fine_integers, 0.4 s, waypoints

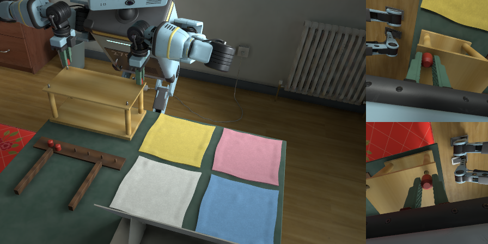R 362 -183 206, 0 0 -100, -100 -1 0, 20. L 352 138 187, 0 1 -100, 100 5 0, 20. Base. Camera 1453 595 981, -74 -18 -65, -29 96 7
36199,-18320,20576,-22343,22077,-7,2020,35166,13834,18709,-21658,-22725,-125,2020,0,0,0

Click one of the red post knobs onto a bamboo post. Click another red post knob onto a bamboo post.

36202,-18323,20578,-22341,22077,-8,28,35165,13820,17780,-21657,-22724,-117,8,17,15,3
